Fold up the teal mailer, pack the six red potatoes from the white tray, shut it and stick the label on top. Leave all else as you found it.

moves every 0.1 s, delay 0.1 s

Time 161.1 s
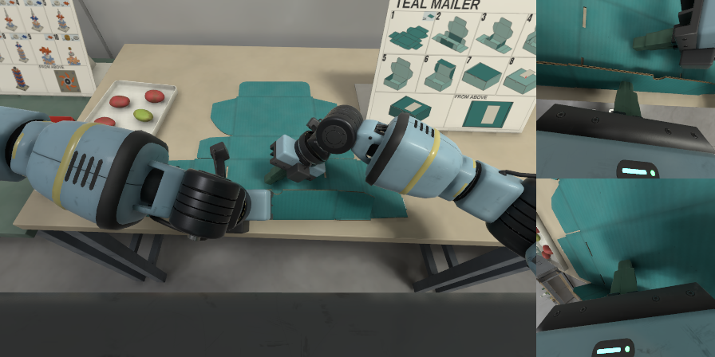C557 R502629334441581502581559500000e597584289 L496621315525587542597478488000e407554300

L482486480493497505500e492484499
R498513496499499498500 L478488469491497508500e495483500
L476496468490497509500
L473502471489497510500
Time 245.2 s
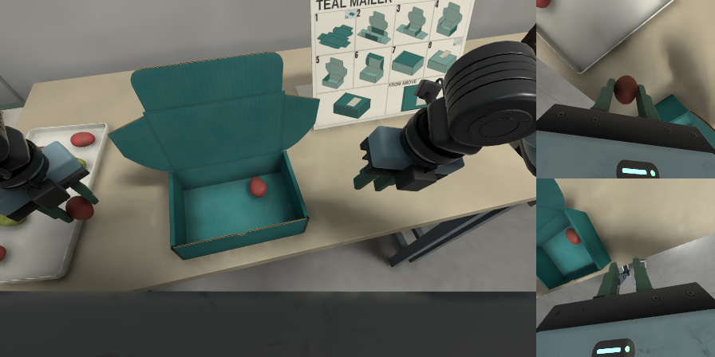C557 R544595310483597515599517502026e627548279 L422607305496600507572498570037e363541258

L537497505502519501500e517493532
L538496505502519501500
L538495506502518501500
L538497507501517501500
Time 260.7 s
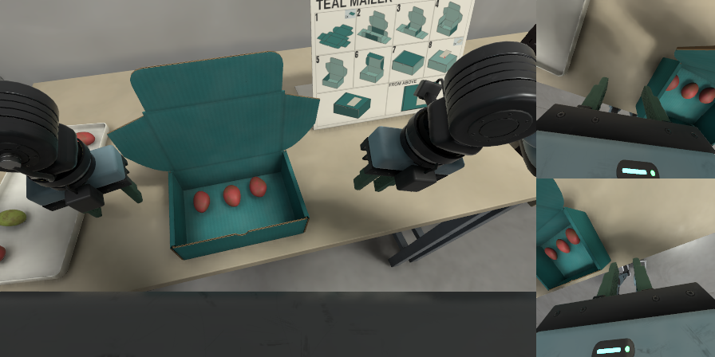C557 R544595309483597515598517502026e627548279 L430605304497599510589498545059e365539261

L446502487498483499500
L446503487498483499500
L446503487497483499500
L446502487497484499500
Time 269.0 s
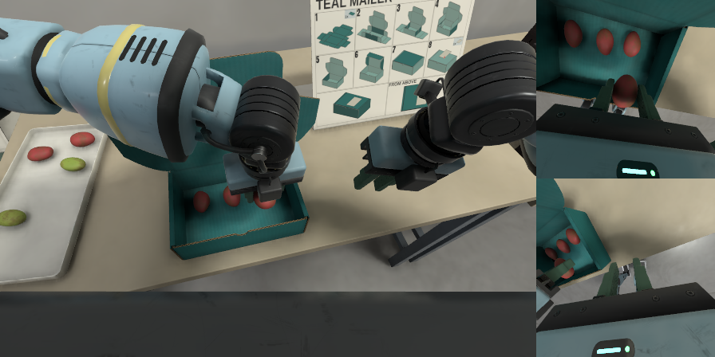C557 R544595310483597515598517502026e627548279 L500611311497599513597500523039e427541306

L500538501
L500531500
L500523499501500500512
L500513499
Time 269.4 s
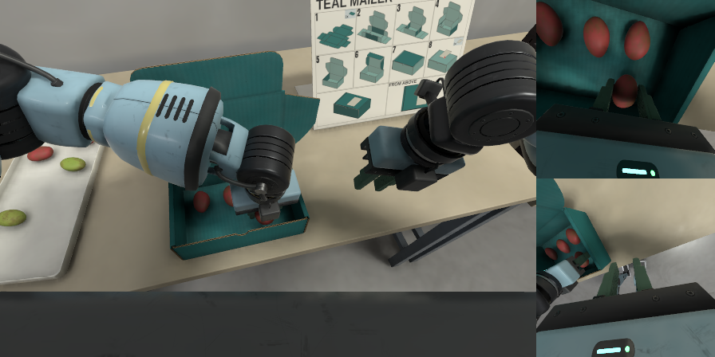C557 R544595309483597515598517502026e627548279 L500627311497599513597500523039e428550306

L500504500500500500500
hold
L500496500
L500477500
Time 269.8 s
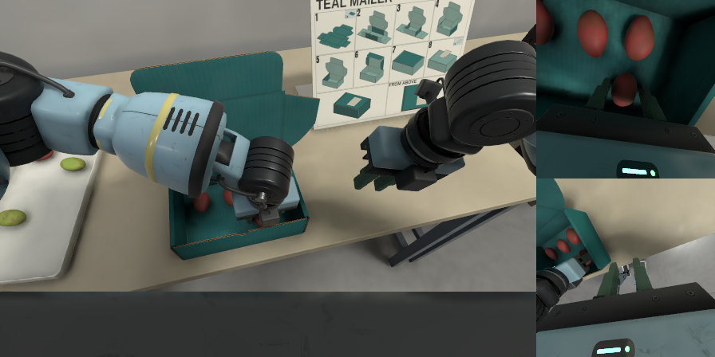C557 R544595309483597515598517502026e627548279 L500629311497599514597500523051e428550306

L499457501e495471501
L495452500
L488457499
L475470499
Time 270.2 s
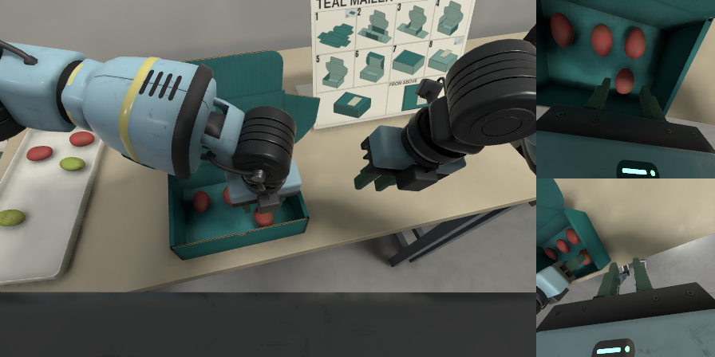C557 R544594309483597515598517502026e627547279 L499611311497599514597499523051e424537305

L463483499
L454492499
L448496498
L446499498e448495475
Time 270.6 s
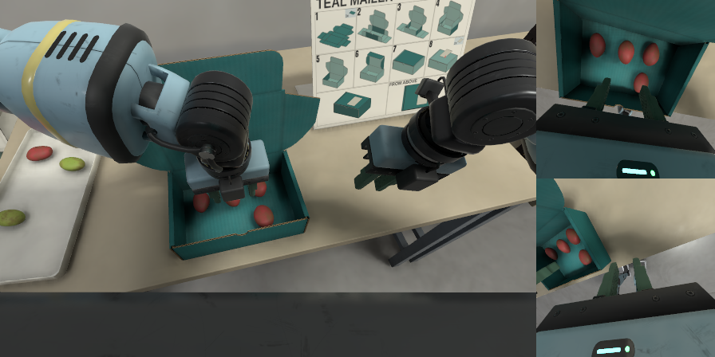C557 R544594309483597515598517502026e627547279 L482604310497599514597499523051e404535299

L446499498
L447499497
L447500495
L447499494
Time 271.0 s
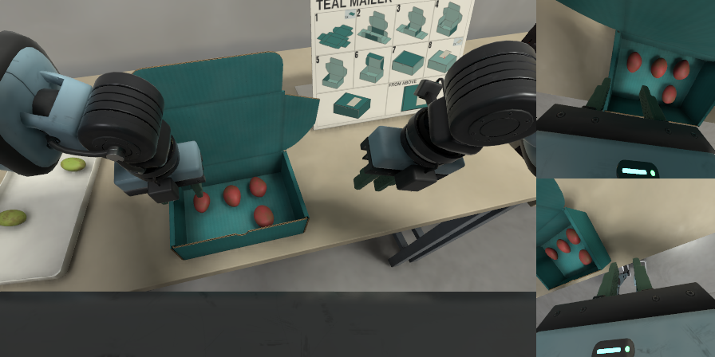C557 R544595309483597515598517502026e627548279 L458604309497599514597499523051e382535284

L447499494
L448499493e463503452
L449499492499499500500e468504450
L452499495499498500500e474506453
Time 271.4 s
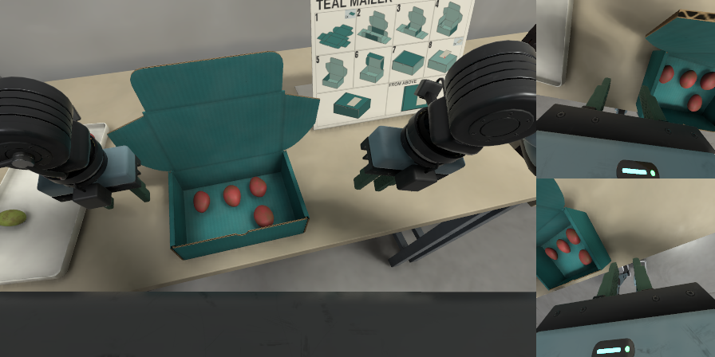C557 R545594309483597515598517502026e628547279 L435603306497599514597499523051e366537262

L456499499499496500508e481505460
L462500505499493500500
L467500510500490500500
L473501516499487500500
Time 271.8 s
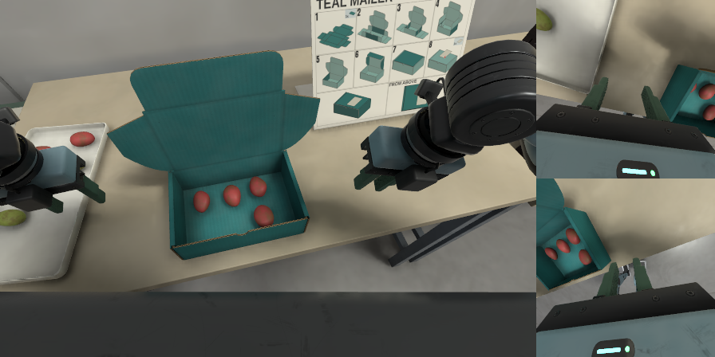C557 R545594309483597515598517502026e628548279 L416603307497599513595499530059e360539249

L478502521499484499500
L483502525499483499500
L485502527499482499500
L486502528499482499500
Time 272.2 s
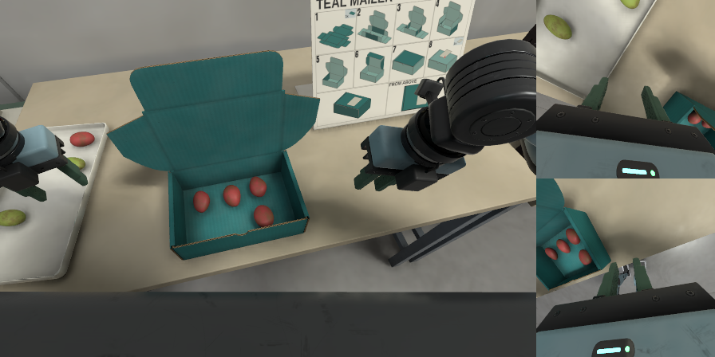C557 R545594309483597515598517502026e627548279 L407604316496599510585498552059e361539252

L485502528499481499500
L485502527499481499500
L486502527500482499500e508496517
L486502528500482499500
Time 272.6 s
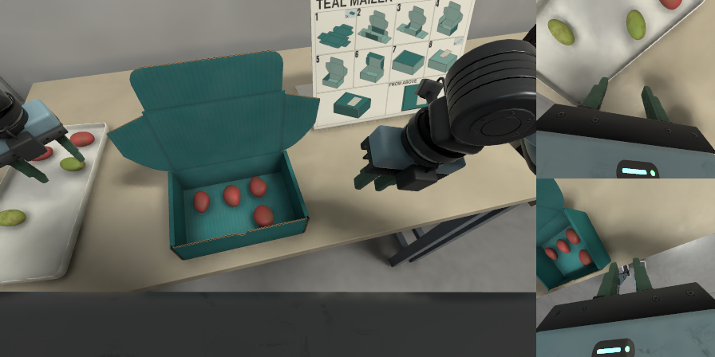C557 R544594309483597515599517502026e627548279 L400605328496600507567498574059e364538260

L485501528500482499500
L485502527499482498500
L485501527499481498500
L486502527499481499500
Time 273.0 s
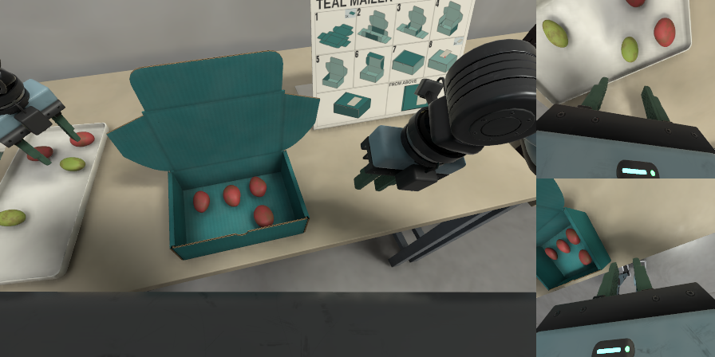C557 R544594309483597515599517502026e627548279 L394606341497600504544497590059e369538268

L486502528499482499500
L486502528500482499500
L486502528500482499500
L485502527499482499500
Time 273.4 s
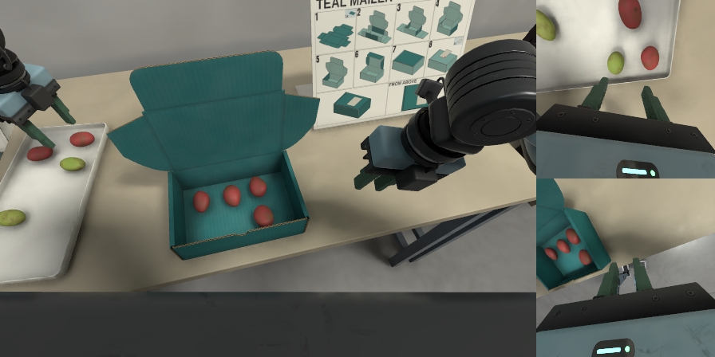C557 R544594309483597515599517502026e627548279 L388606353498600502516498599059e376540278

L486503527499482499500
L488510524500484499500
L491516518500488500500
L494512509500494500500
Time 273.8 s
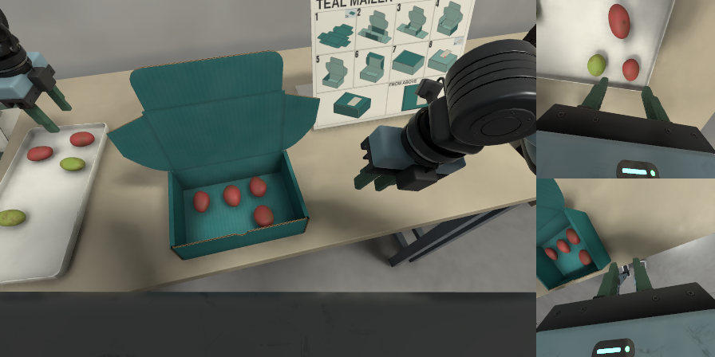C557 R544594309483597515599517502026e627548279 L382610363500600500491500600059e387544288

L498504503
hold
hold
L499515500500500500497
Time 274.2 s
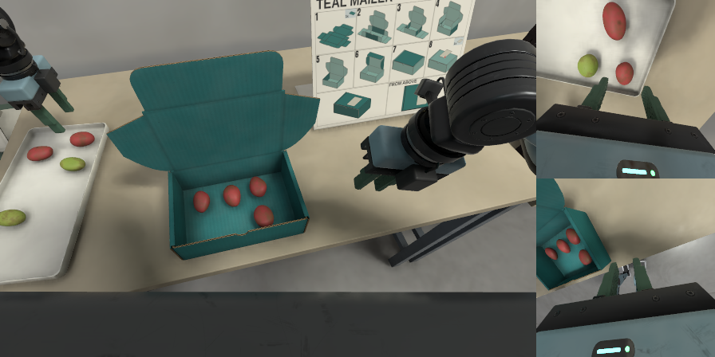C557 R544594309483597515598517502026e627548279 L381612365501600500488500599059e388545289

L499530500
L500533500
L500526501
L500521500
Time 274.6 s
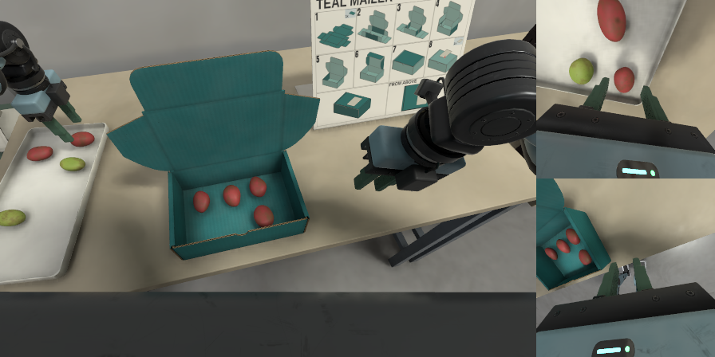C557 R545594309483597515598517502026e628548279 L381623365501600500488500599056e391551290

L500518500
L500511500
L500504500
hold
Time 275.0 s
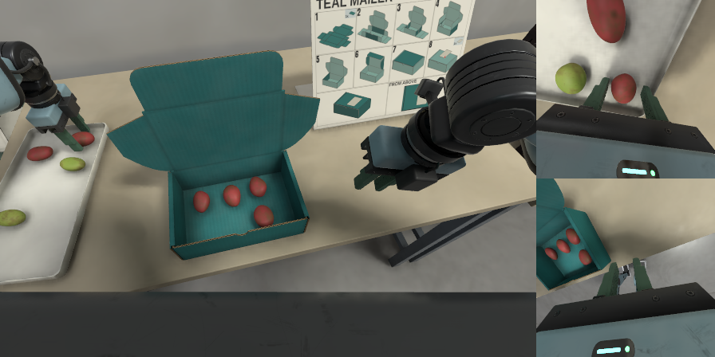C557 R545594309483597515598517502026e627548279 L381629365501600500488500599056e392554291

L500500500500500501472
hold
hold
hold
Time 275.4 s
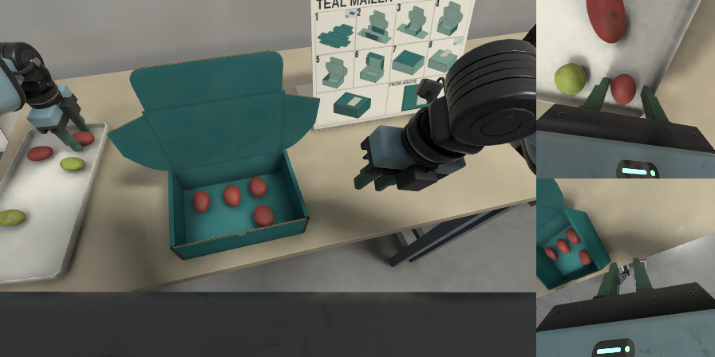C557 R544594309483597515598517502026e627548279 L381629365500600500488500599056e392554291

hold
hold
hold
hold
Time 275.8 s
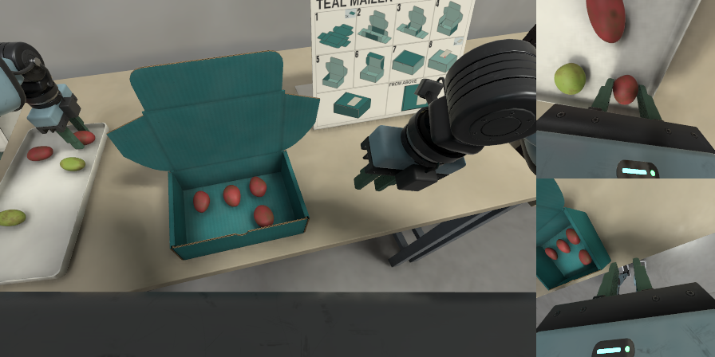C557 R544594309483597515598517502026e627548279 L381629365500600500488500599040e392554291

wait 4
L500478500
L501456499e486472493
L503453494501503500500e481469489
L506466488500507500500
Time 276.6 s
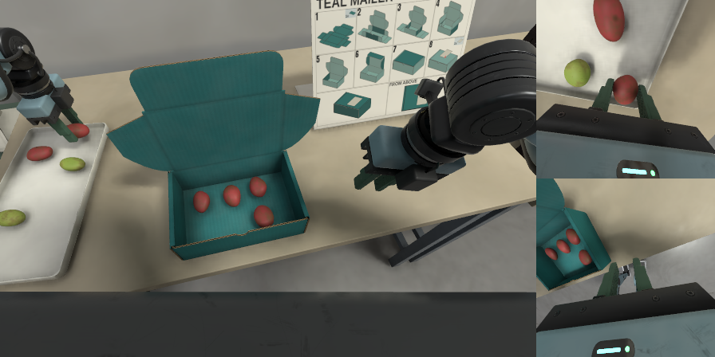C557 R544594309483597515598517502026e627547279 L382617365500600501489499599040e387545288

L509480482500512500500
L512491476500516501500
L513495473501518501500
L514496473501519501500
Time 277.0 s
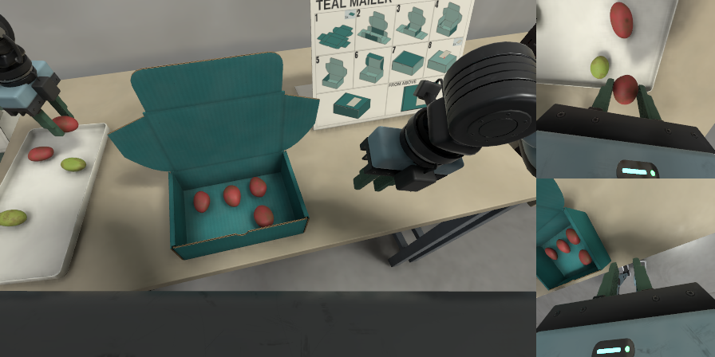C557 R544595310483597515598517502026e627548279 L386610356498600502509498600040e376541278

L515496473501518501500
L515496472500518501500
L515496472500519501500
L514497472501519501500
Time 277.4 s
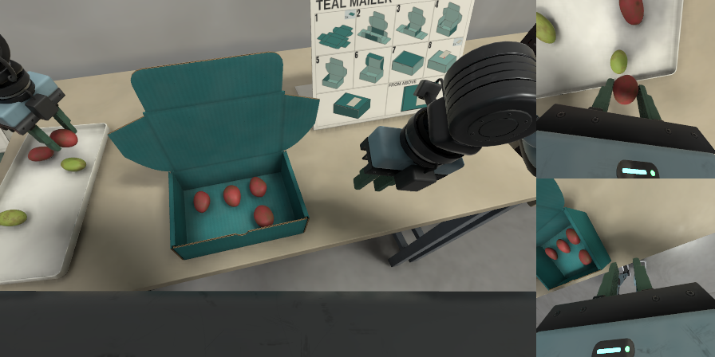C557 R544595310483597515598517502026e627548279 L392608344497600504536497593040e369539268

L514497473501518501500
L515497473501518501500
L515497473500518502500e491497483
L515497473500518502500e492497484
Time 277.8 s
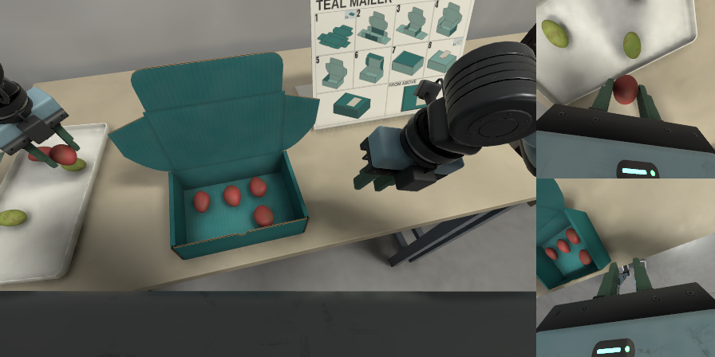C557 R544595310483597515598517502026e627548279 L399607332496600507561497579040e364539260

L515496473501518501500e492498483
L514496472501519501500e492502481
L514496472500519501500e494502485
L515497473500518501500
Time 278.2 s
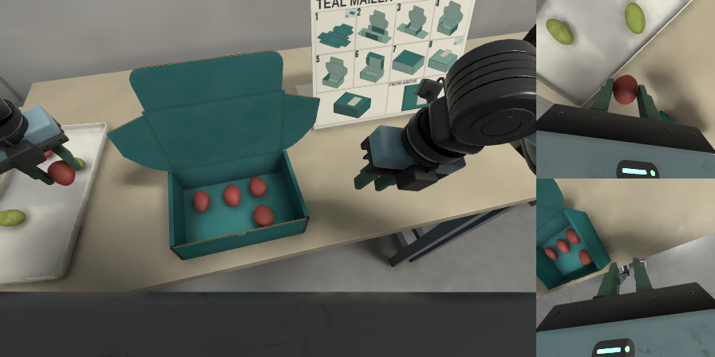C557 R544594309483597515598517502026e627548279 L405605320496599510581497559040e361539252

L516497474501517501500
L518497476501517501500
L522498480500515501500
L528499485500512501500
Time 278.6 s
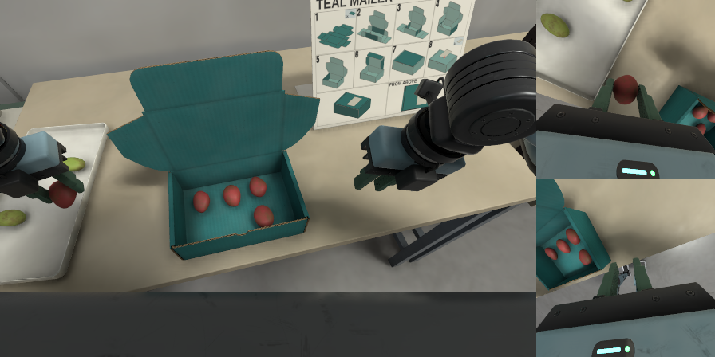C557 R545594309483597515598517502026e628548279 L413603309497599513593499536040e360539248

L534499491500509501500
L539499496500507501500
L545500502500504500500e520490542
L549501506e527489548
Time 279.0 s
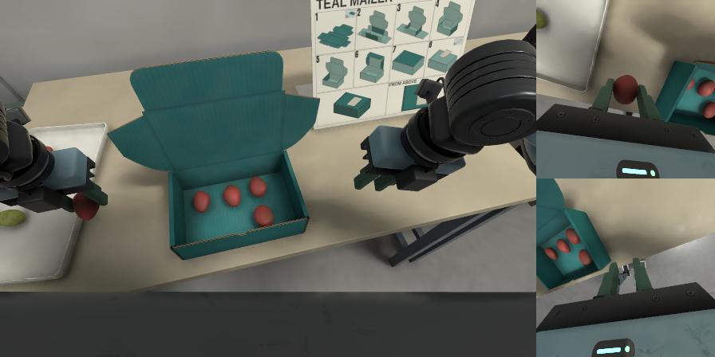C557 R544594309483597515599517502026e627547279 L428603305497599513597500523040e366537262

L552501508e535492551
L553502507e537495548
L553501504501501500500e543496545
L553502502e545499541
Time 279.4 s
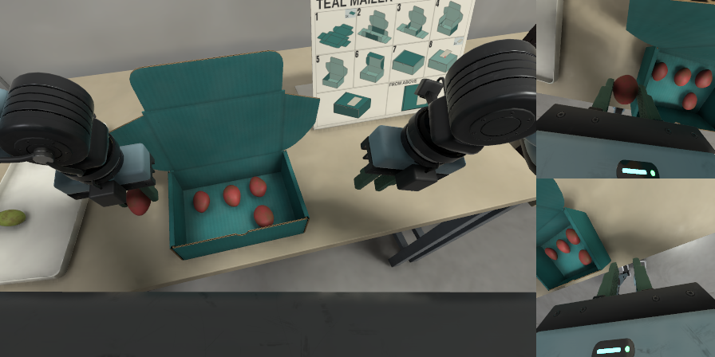C557 R544594309483597515599517502026e627547279 L451604308497599513597500523040e382534283

L553502501e546499536
L553503499e549500532
L554502497e550500528
L550502496
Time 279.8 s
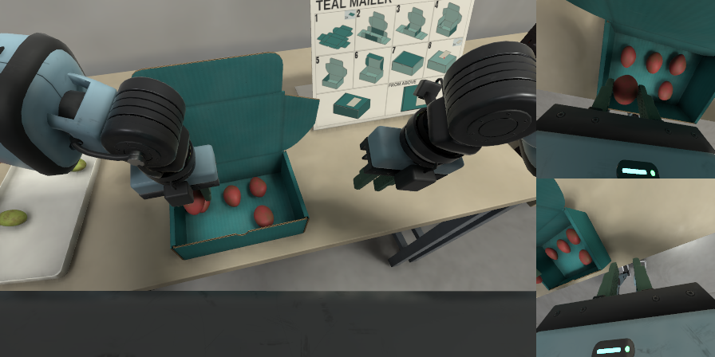C557 R544595310483597515598517502026e627548279 L475606308497599513597500522040e404534299

L531500498
hold
L499500501
hold
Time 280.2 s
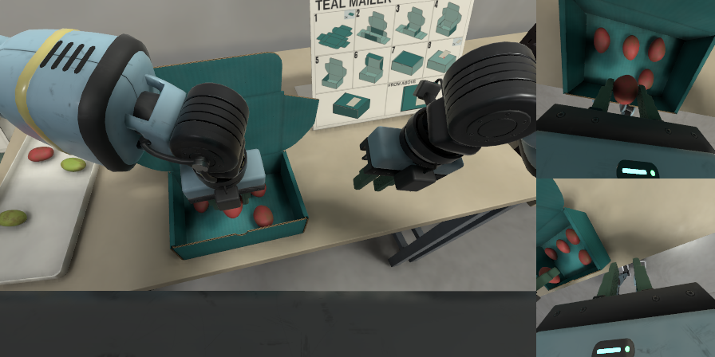C557 R544595310483597515598517502026e627548279 L486606307497599513597500522040e412535302

L500500500
hold
L500510500
L499529501
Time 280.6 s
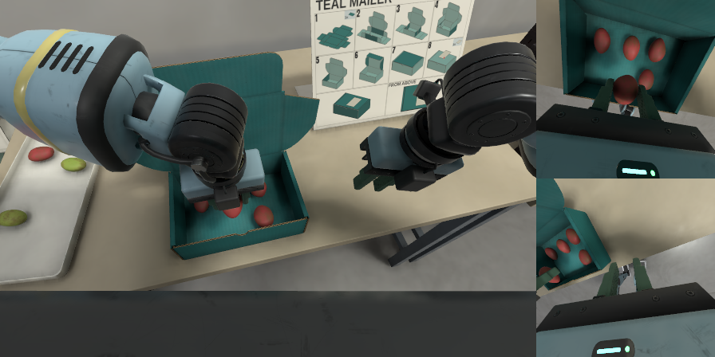C557 R544595310483597515598517502026e627548279 L486606307497599514598500522040e412536302

L499541501
L499540500
L500534500
L500528499
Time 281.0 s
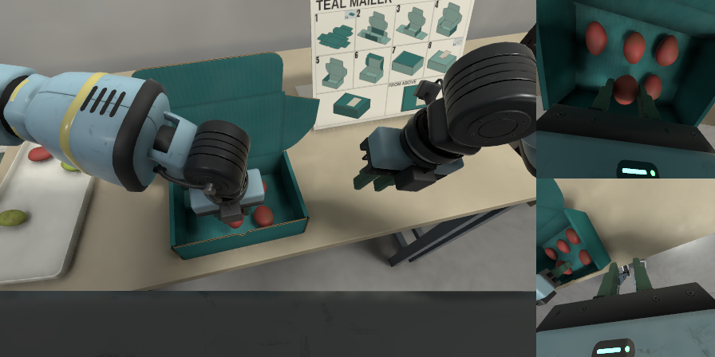C557 R544595310483597515598517502026e627548279 L485623308497599513597500522040e413547303

L500518499500500500512e503508501
L500507500
hold
L500500500
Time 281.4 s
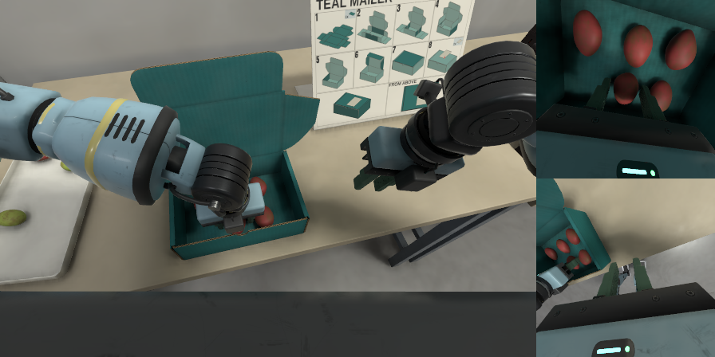C557 R544595309483597515598517502026e627548279 L486629307497599513597500522052e414548303

L500488500
L500466500
L497453501
L492454501
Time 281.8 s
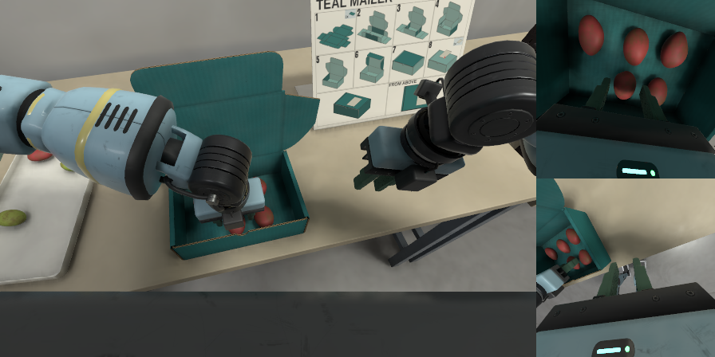C557 R544595309483597515598517502026e627548279 L486619308497599514598500522052e412541302

L483464501
L470476502
L459487502e459488479
L452494502
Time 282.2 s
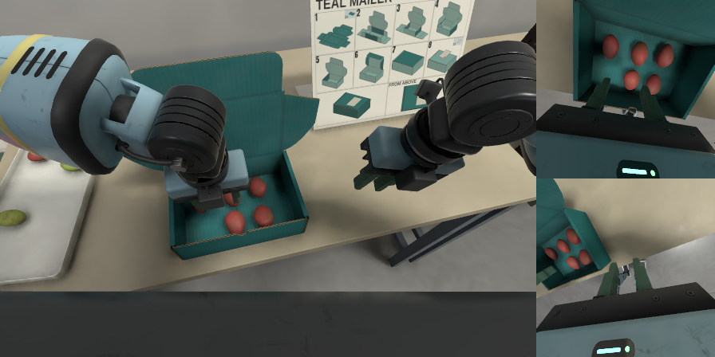C557 R544595310483597515598517502026e627548279 L475605308497599514598500522052e399534296

L448498501
L447500500
L447498498
L448498495
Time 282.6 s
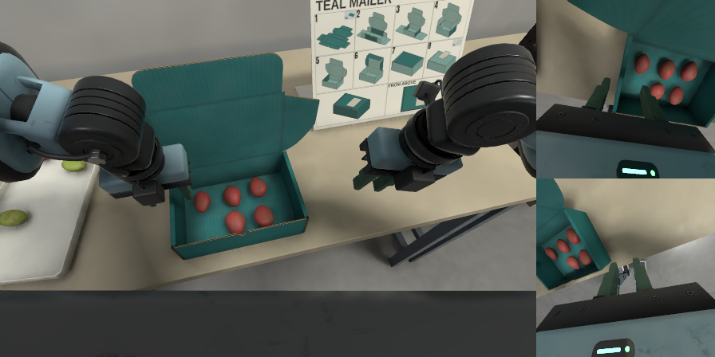C557 R544595310483597515598517502026e628548279 L453605309497599514598500522052e378536280

L448499494
L449499493500499500500
L451499493499498500500
L455499496499496500500
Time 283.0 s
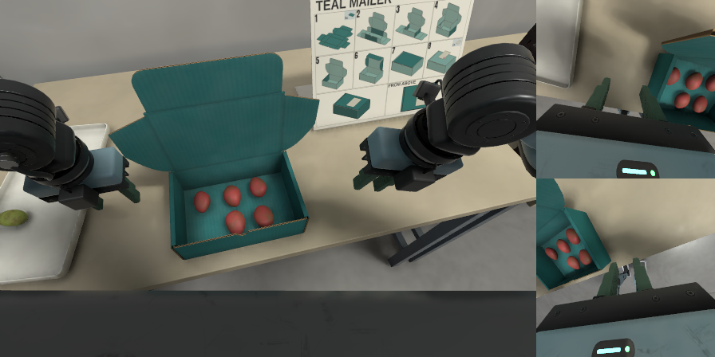C557 R544595310483597515598517502026e628548279 L430604306497599514597499523052e364539258

L460500500500493500504
L465500504500491500500
L470501508499489499500
L474501511499486499500
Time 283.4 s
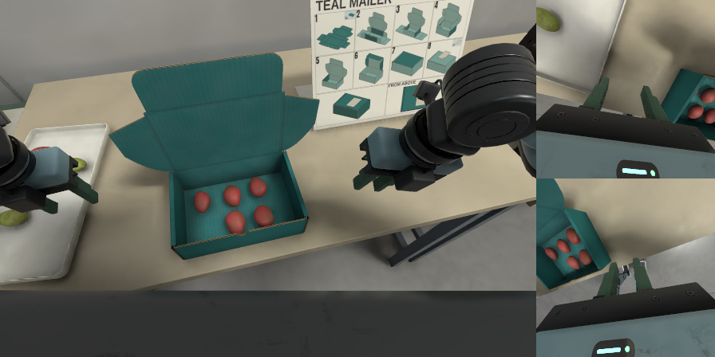C557 R544595310483597515598517502026e627548279 L413604307497599513594499534056e359541246

L478501514500483499500
L481501516500482499500
L482502517499482499500
L482502517499482499500
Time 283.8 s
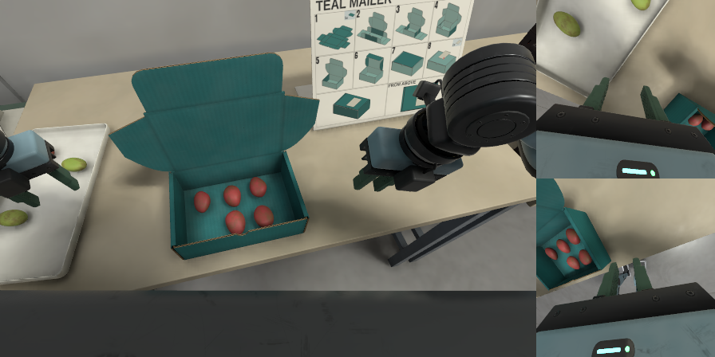C557 R544595310483597515598517502026e627548279 L403605313496599511583497556056e359541246

L482502517500481499500e502496508
L482501517500481499500
L482500518500482499500
L482501517499482499500
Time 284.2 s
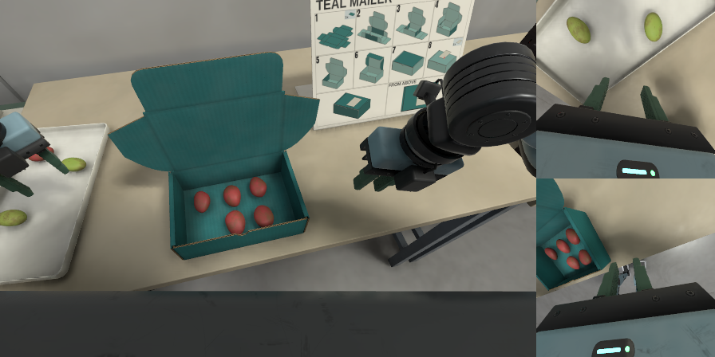C557 R544595310483597515598517502026e627548279 L395605320495600509563496577056e360540250

L482502517499482499500
L482502517500482499500
L482502517500482499500
L482501517500482499500
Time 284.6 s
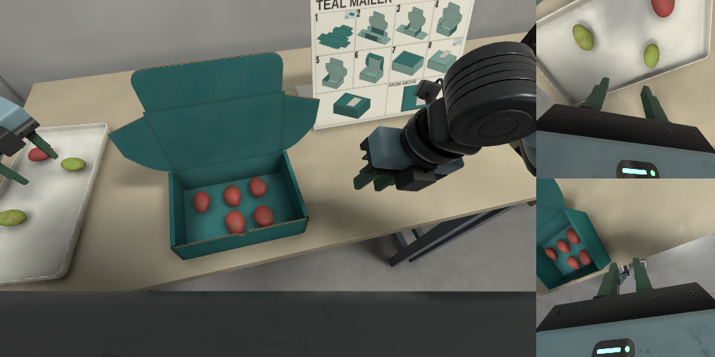C557 R544595310483597515598517502026e627548279 L387606328495600506540496592056e362540254

L482501517500482499500
L482502517500482499500
L482502517500482499500e506496513
L482501517499482499500
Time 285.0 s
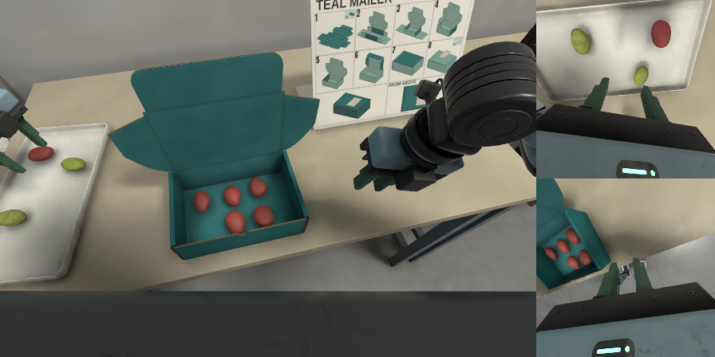C557 R544595310483597515598517502026e627548279 L379606335496600504513496599056e364539260

L482500517499482499500
L482502516500482499500
L482502516500482499500
L482501517500482499500
